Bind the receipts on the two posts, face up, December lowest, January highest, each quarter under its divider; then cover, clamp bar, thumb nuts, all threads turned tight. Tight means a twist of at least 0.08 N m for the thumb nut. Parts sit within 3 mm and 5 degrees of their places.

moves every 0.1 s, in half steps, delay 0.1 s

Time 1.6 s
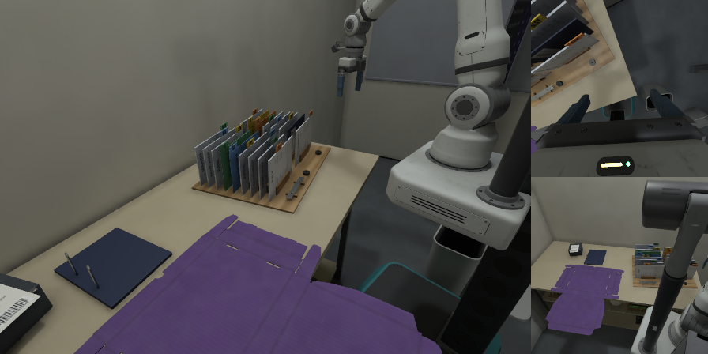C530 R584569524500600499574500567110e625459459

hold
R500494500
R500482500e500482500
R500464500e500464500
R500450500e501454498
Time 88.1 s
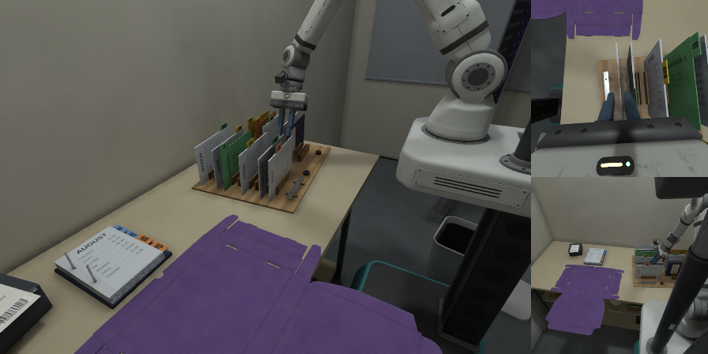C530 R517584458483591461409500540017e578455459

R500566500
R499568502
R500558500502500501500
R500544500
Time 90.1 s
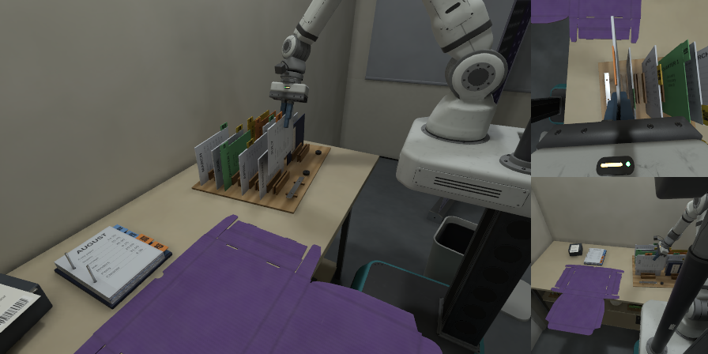C530 R517574458483591462409500540003e584451456

R459434465491518486500
R444472451487524481500
R434502442486528480500
R431510442485530481500
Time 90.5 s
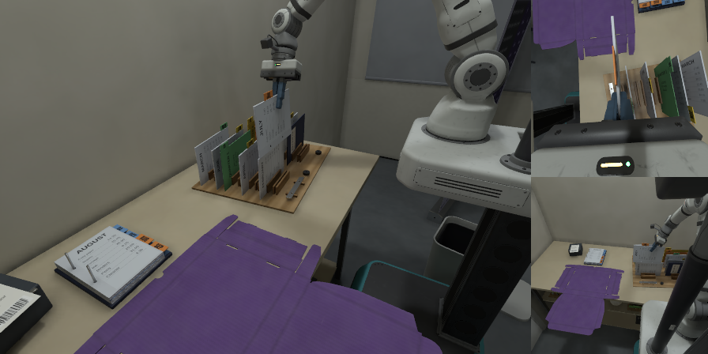C530 R510560451487590459414511551003e586448452

R434512442483530483500
R434514442482530481500
R431516442482528481500
R431516442480528483500
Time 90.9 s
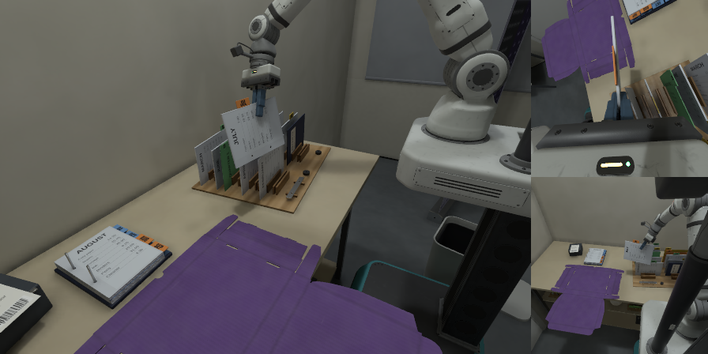C530 R496563439490587452430528565003e574456450

R432514444481530486500
R432514444479530487500
R432514444476530487500
R432516444476530487500
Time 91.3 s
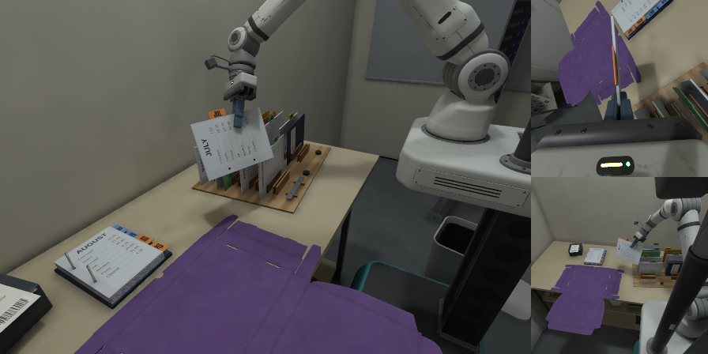C530 R482566427490581443449545573003e563465447

R431516445477530490500
R430514444475530492500
R430514444475530492500
R430516444477530493500
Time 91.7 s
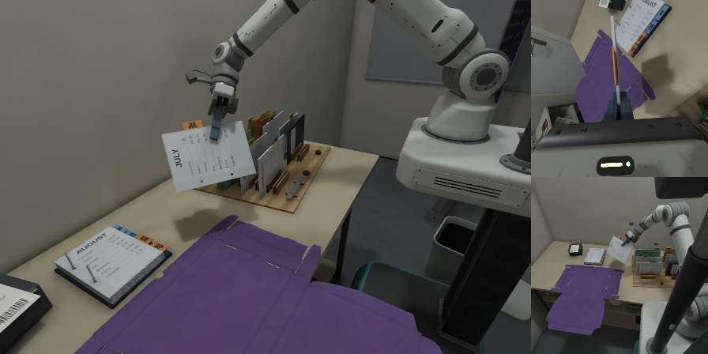C530 R467569415483572433469561573003e554475445

R428518445476530495500
R428518445474530496500
R427518447473530498500
R427518447474530499500
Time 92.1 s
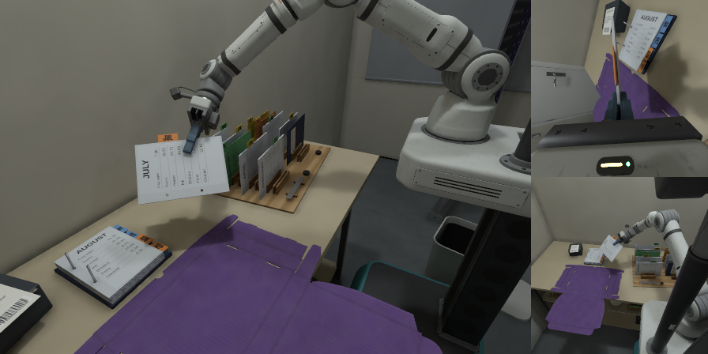C530 R453573403472561426488574566003e547486441

R427518447475530502500
R426518448475530502500
R426520448473530503500
R426520448473530503500
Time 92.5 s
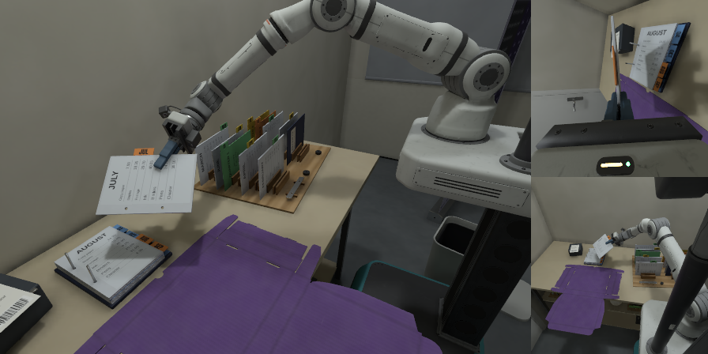C530 R438577392457548424501585553003e541498436

R427524450475532505500
R432530454475532507500
R441546462477530509500
R451562474477530509500
